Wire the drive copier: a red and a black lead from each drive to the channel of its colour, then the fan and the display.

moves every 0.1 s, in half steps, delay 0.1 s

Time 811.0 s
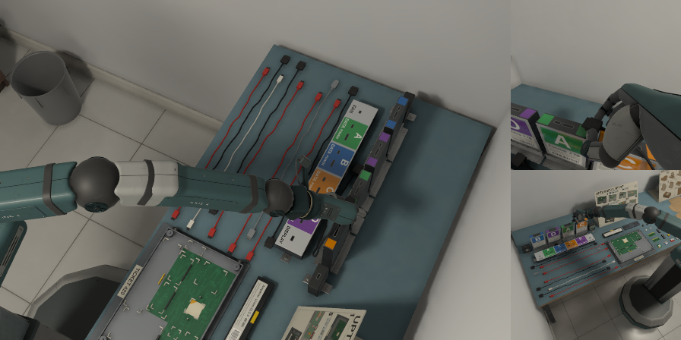C563 R531817383530582549585501447009t518530607i518563608m507545563e409740363

hold
hold
hold
hold
hold
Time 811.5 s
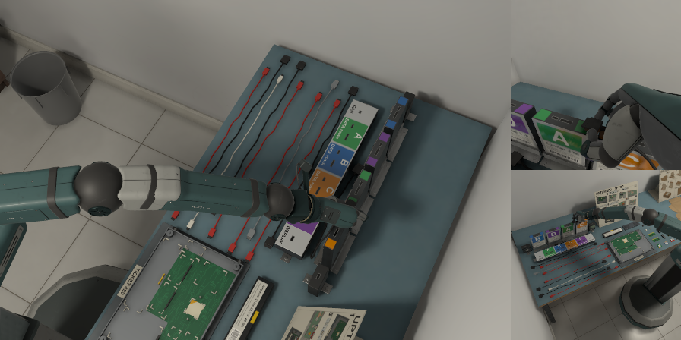C563 R531819382531582549584500447009t518530607i518563608m507545563e410741363

R499506498503504496500t500508497i502490495m500501499
R499512498508506494500t500506497i502491496
R499510498508506494500t500505497i502492496
R500506500506506495500t500504498i501493497
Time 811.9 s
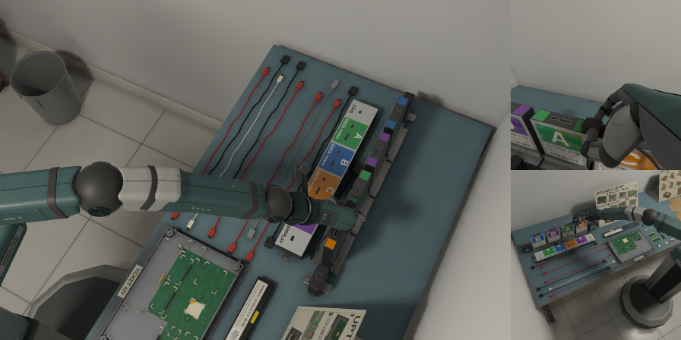C563 R532820382535579551583500444009t517530607i518563608m506546562e410741362

R498504501505504496500t500503498i501494497
R498506501505504497500
R500508500t500502499m500499501
R500510500500500500500i501495498
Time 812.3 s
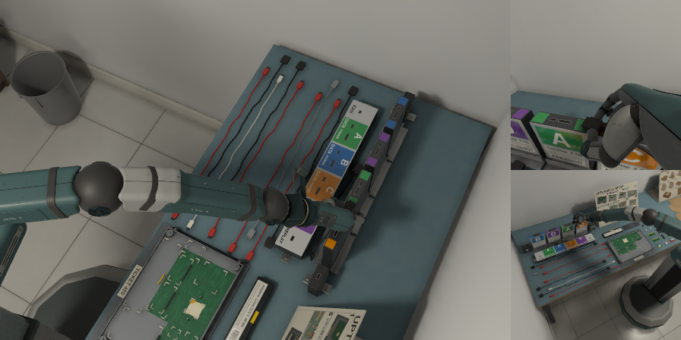C563 R532821382538576553581500442009t518529606i518563608m506545562e410741362

R500512500i500495498m500499502
R500512500
R500512500
Rm500500501
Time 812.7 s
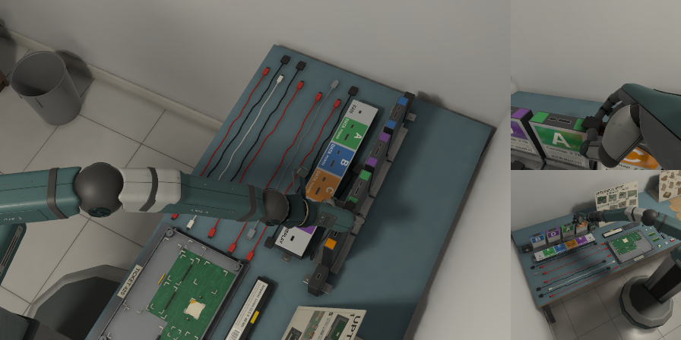C563 R532821382538576553581499442009t519529606i518563608m506544565e410742362

Rm500500501
Rt498501499
Rm500500501
hold
Rt498503499i501495498m500500501
R498508501t499508497i502490496
R498506501t501514494i503486493
R501504502t501515494i503484492m500500498
R501502502t501515493
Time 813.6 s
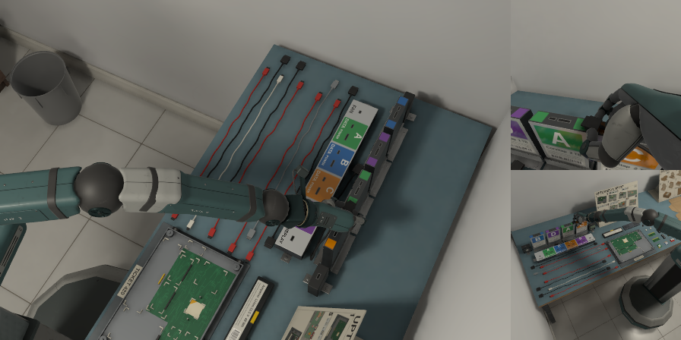C563 R532821382538576553581499442009t519530606i519563608m506544566e410742362

Ri502483491m500500497
hold
hold
hold
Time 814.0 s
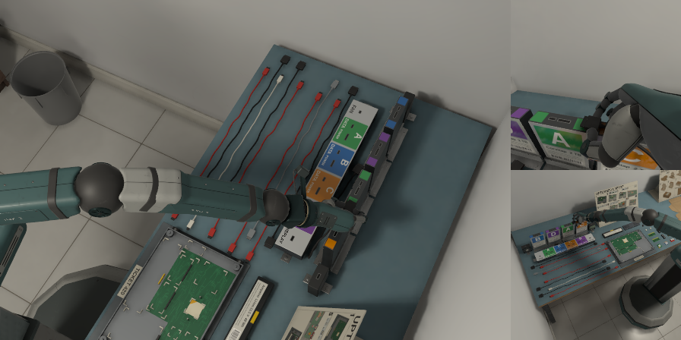C563 R532821382538576553581500442008t518530606i523563609m506544563e410742362

R499486503
R495468504
R493446508
R489432514501498502500
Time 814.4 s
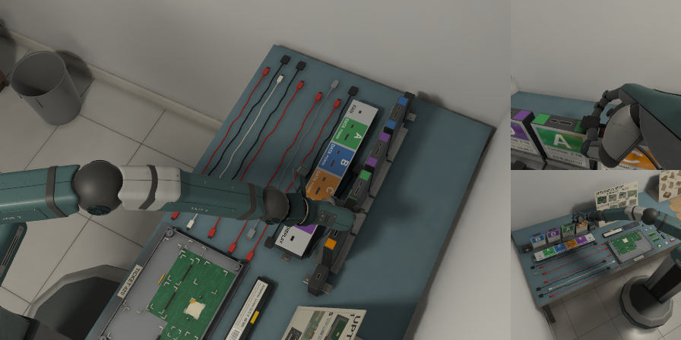C563 R531817383538576553581500442008t518530606i523563609m506544563e409735363

R490416525499496503500
R489406534498494505500
R488400536496494506500
R486398535496494506500
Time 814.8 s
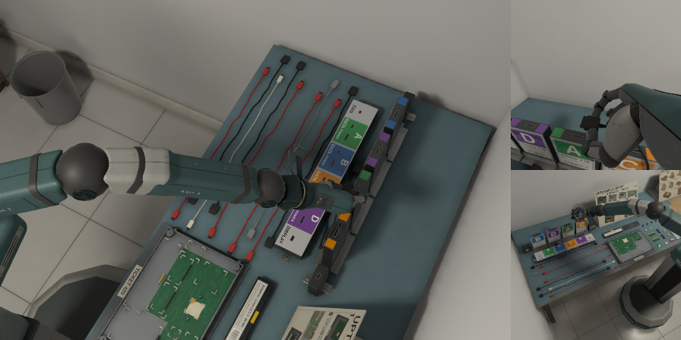C563 R529799388535577553583501444008t517530607i523563609m506544563e406720365

R486398535498494505500
R486398535499494503500
R487400533497494499500
R487398533498494496500
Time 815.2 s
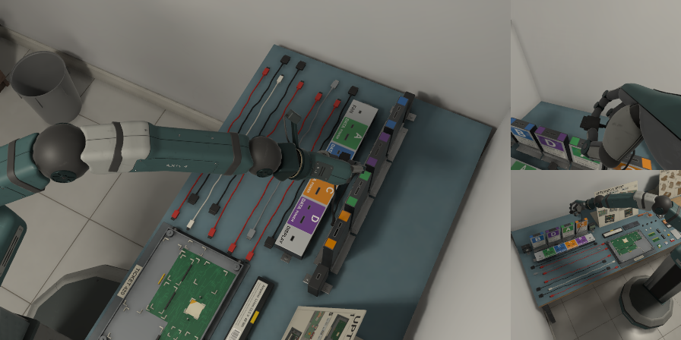C563 R526777395530579554585502448008t517530607i523563609m506544563e400707367

R489398534500494496500
R490398531501496493500
R490398531502496490500
R489400529504496489500
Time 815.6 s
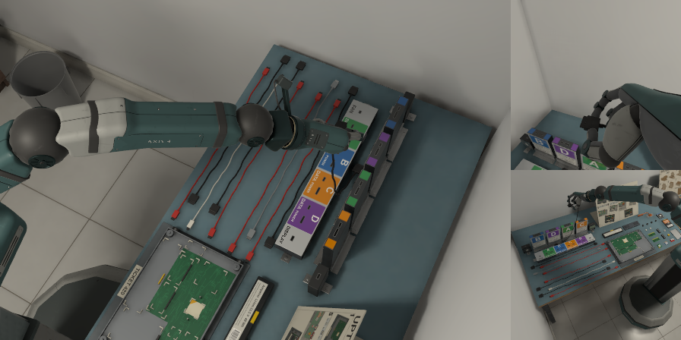C563 R523755401532577555587498451008t517530607i523563609m506544563e394698368

R486400531504496489500
R482400533502496490500
R478402537502494490500
R473406541503494492500
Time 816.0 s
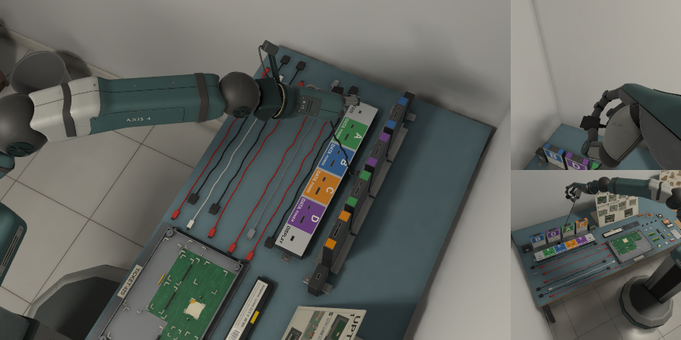C563 R520734408536573558589493454008t517530607i523563609m506544563e388690370

R464416550502492495500
R457426558501490497500
R448442569498488501500t504515492m500501500
R444462577498486505500
